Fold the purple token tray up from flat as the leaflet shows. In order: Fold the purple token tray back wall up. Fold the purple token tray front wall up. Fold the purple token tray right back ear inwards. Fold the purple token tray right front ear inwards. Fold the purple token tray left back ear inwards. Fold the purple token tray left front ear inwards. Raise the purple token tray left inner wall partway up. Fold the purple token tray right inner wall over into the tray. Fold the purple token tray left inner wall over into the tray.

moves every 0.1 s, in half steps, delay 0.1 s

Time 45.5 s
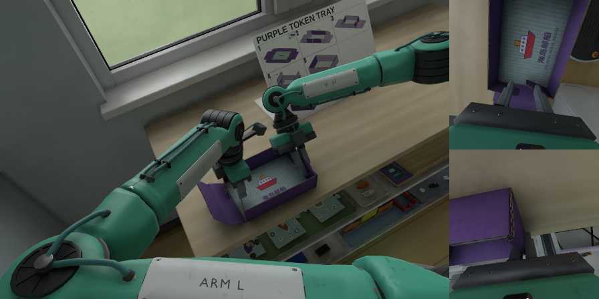C546 R526657364528574438591500541007e603603397 L479649352501600500541500409044e445570269

L485450484498446496500
R505512494 L469456475498434496500e499494457
R505510494 L459464465498432496500e501496446
R505508494 L451474459498432496500
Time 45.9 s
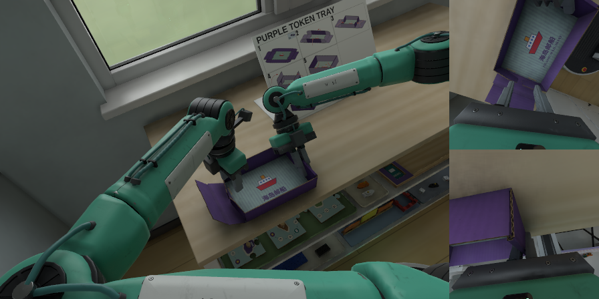C546 R526657364527574439591500541007e603603397 L474639348503600500571498430044e445568259

L449482457496432495500
L447488458496432495500
R505508494492500497500 L448494456498432496500
L449504457498432496500
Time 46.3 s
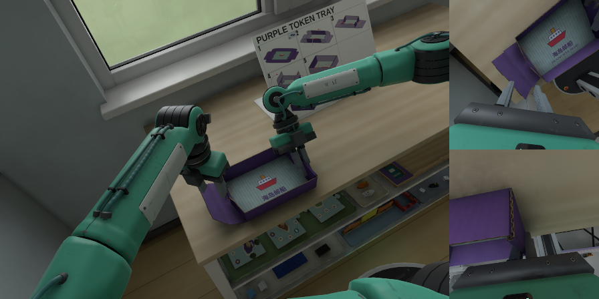C546 R526657364527574439591500541007e603603397 L464636340506600500594494467044e446571250

L449512457498432496500
L453524460498432496500
L461536466498434496500e509514462
L474544478498450496500
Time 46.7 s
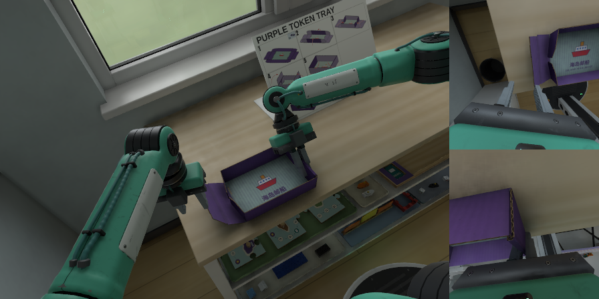C546 R526657364527574438591500541007e603603397 L452640331509600503597491522044e448577236

L486542489498470499500
L496526495500486500500
L501510498500496500500
hold
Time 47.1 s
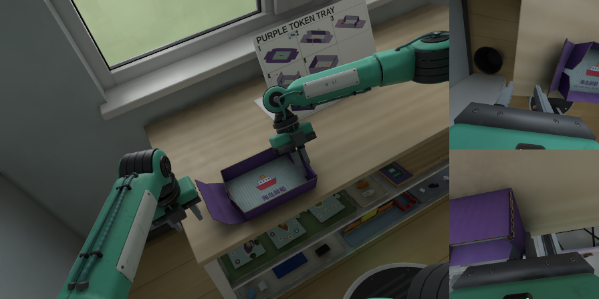C546 R526657364527574438591500541007e603603397 L449647328509599504591490541044e448578235

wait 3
L503498500
hold
hold
L503498500
hold
L506498502
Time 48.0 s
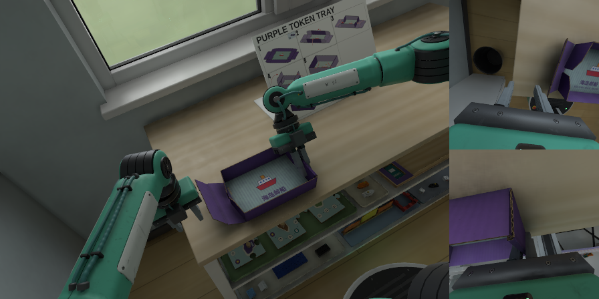C546 R526657364527574438591500541007e603603397 L450647328510599504591490540044e448578235

L522502514503500492500
L544506525508502483500
L563504532513502472500
L573498532517500463500
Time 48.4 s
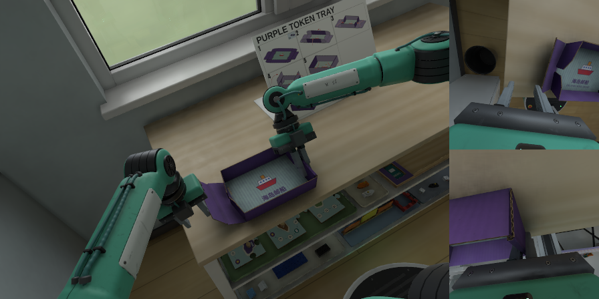C546 R526657364527574438591500541007e603603397 L458648333521597509589478539043e447578237

L569502528517500460500
L558508523516500462500
L550512520509500462500
L545514516497498460500e493498537
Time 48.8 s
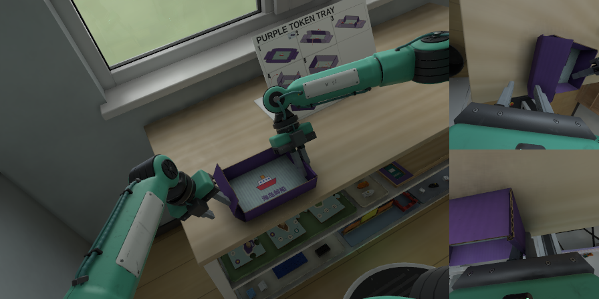C546 R526657364527574438591500541007e603603397 L470649338547587518579450535044e447579238

L543508519479498472500e487486568
L539498524464500488500e486474592
L538498523455506504500e489472612
L536498519451510516500
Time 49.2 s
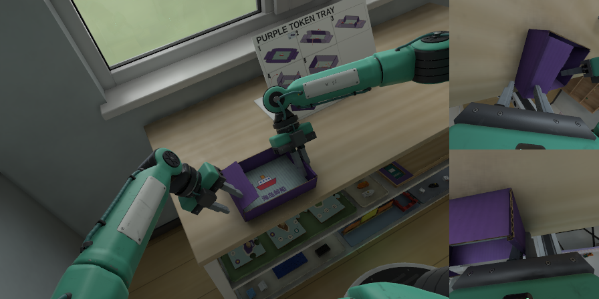C546 R526657364527574438591500541007e603603397 L478649342557582500573449546043e445575254

L529502511448516526500
L519504504447522535500
L511504498447528538500
L508500496449530535500e527490627
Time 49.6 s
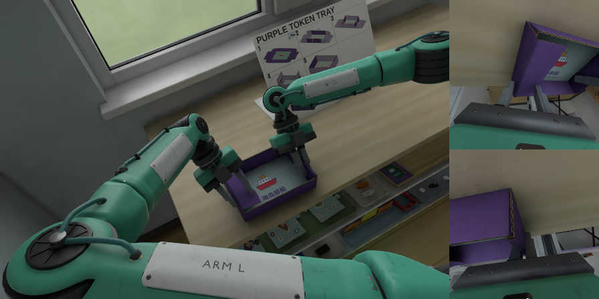C546 R526657364527574438591500541007e603603397 L482650344539586466585480548044e446570274

L505498496469520522500e518504576
L502500497488508509500
hold
hold
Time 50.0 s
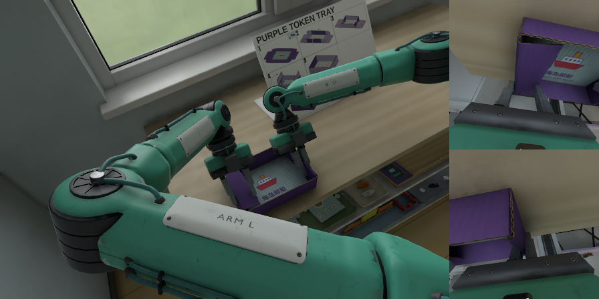C546 R526657364527574438591500541007e603603397 L482650344523581447592500540044e449568290

hold
hold
hold
L501500498
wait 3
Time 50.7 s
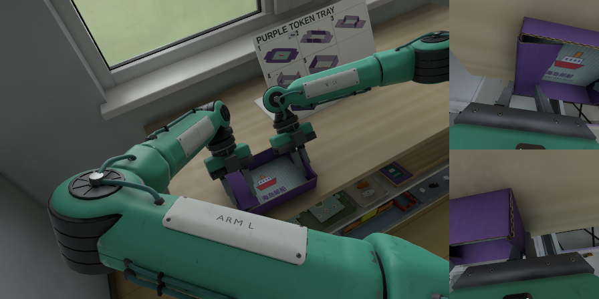C546 R526657364527574438591500541007e603603397 L482650343523581447592500540044e449568290

L498502499491500496492
L496504499485500494500
L496510499483500492500
L497514498486500495500
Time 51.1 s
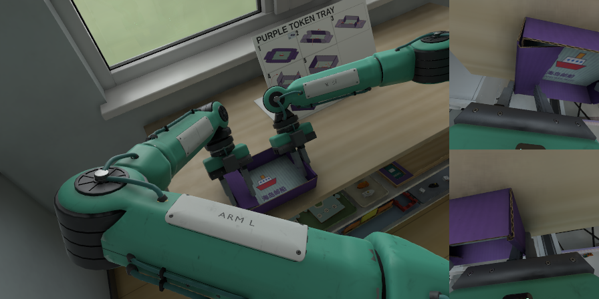C546 R526657364527574438591500541007e603603397 L482650343525578443592500540044e450569292

L495516496490500497500
L495514496492500497492
L494512501
L494510501497500500492
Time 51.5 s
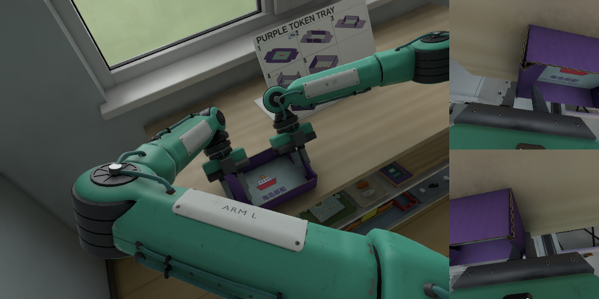C546 R526657364527574438591500541007e603603397 L480653343528572436592500540031e451572296

L494506501
L496504499500500500492
L495502496
L497502498502500501493
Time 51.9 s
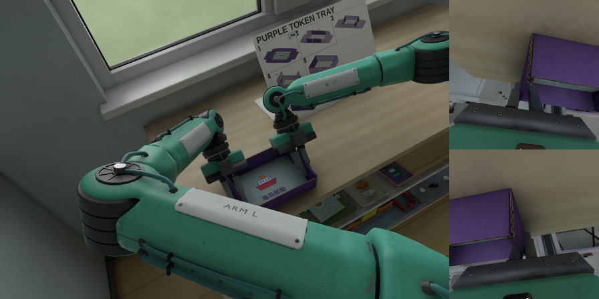C546 R526657364527574438591500540007e603603397 L479655343528571435592500540016e451574297

hold
L500502497500500500496
hold
L501504498
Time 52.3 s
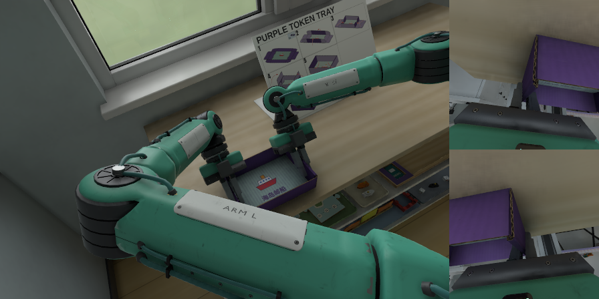C546 R526657364527574438591500541007e603603397 L478656342528571436592500540007e451574296

L505512496
L506520495500500500497
L506524495
L506528492500500500500
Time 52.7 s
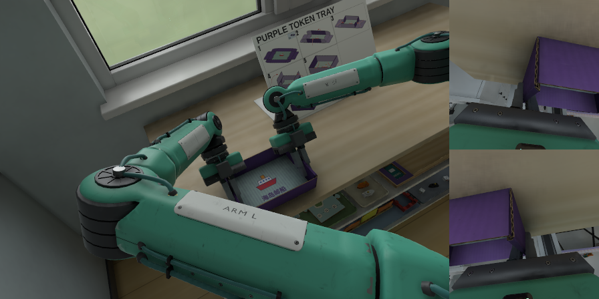C546 R526657364527574438591500541007e603603397 L478656342528571436592500540006e451574296

L506528492e503508510
Le503508510
hold
hold
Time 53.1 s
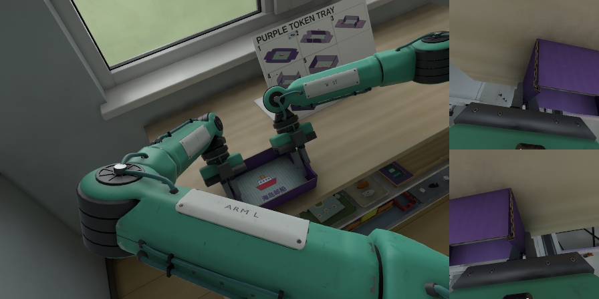C546 R526657364527574438591501541007e603603397 L478657342527573437592501540007e451574297

hold
hold
hold
R505508494492500497525 L507514490494500495526
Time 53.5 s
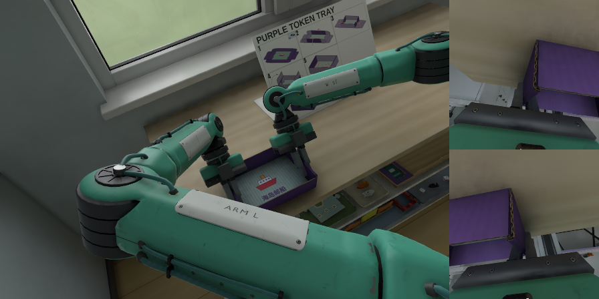C546 R526657364527574438591500540007e603603397 L478658343527573437592501540006e451574296

L507512490
hold
L507510490492500497500
hold
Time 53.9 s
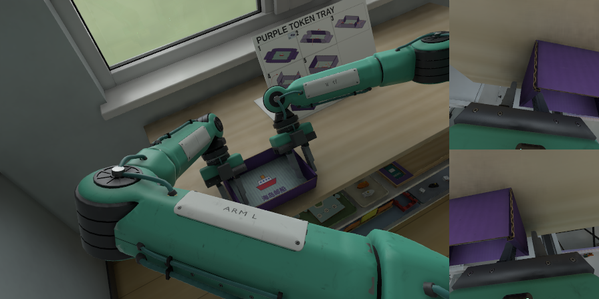C546 R526657364527574438591501540032e603603397 L478658343527574438592500540032e451574296

hold
hold
hold
R505484494494500495540 L506484489492500497540
R506456495495500496540 L506458489494500498540
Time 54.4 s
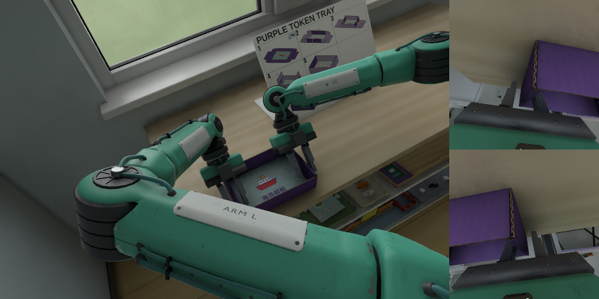C546 R526657364527574438591501540033e603603397 L478658343527574438591500540033e450573295

R506424499508500503537 L501424496508500503538
R508406509522500511500 L494406501522502511500e491450451
R512402514529500514500 L486398502529500514500e491448438
R516406519532500514500 L478406503532500514500e493456435
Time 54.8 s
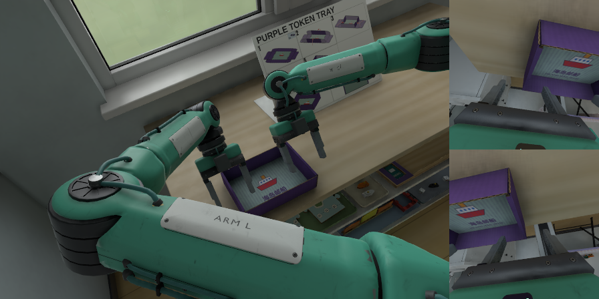C546 R527644365525578443591500540080e606594401 L477645342525579443592500540080e449567288

R518422523532500514500 L472422504532500514500
R516440522529500514500 L475440504529500514500
R512466514518500509500 L486466502518500509500
R506488505508500503500
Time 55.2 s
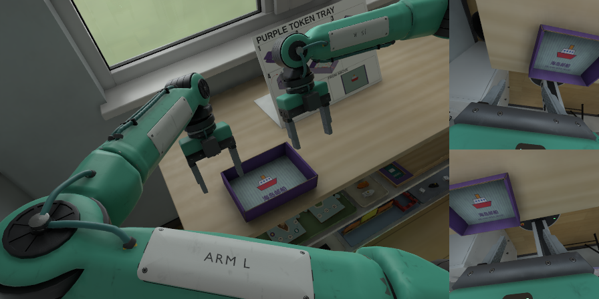C546 R530626370515592464591501540080e614577406 L471628343515592465592500540080e447560272

L500500500
hold
hold
hold
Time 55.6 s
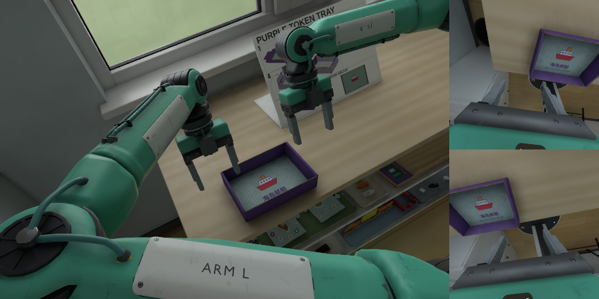C546 R530626370515593466592500540080e614577406 L471627343515593466592500540080e447560272

R504498498
L504498498
hold
hold
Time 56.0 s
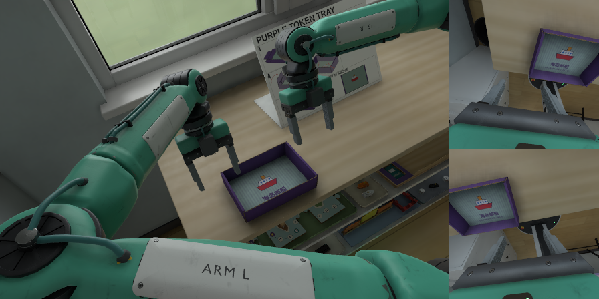C546 R530626370515593465591500540080e614577406 L471627343515593465592500540080e447560272

hold
hold
hold
hold
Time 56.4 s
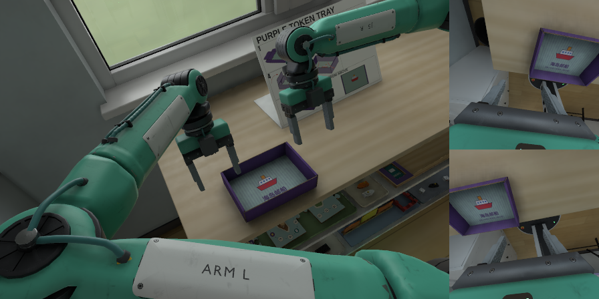C546 R530626370515593465591500540080e614577406 L471627343515593465592500540080e447560272

hold
hold
hold
hold
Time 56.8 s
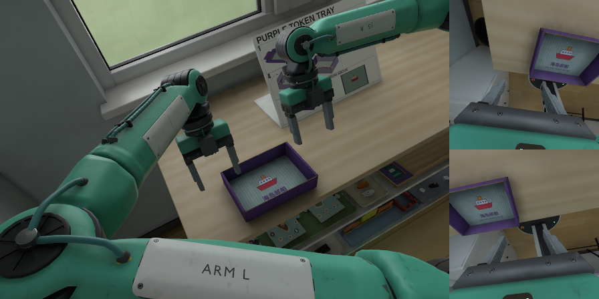C546 R530626370515593465591500540080e614577406 L471627343515593465592500540080e447560272

done
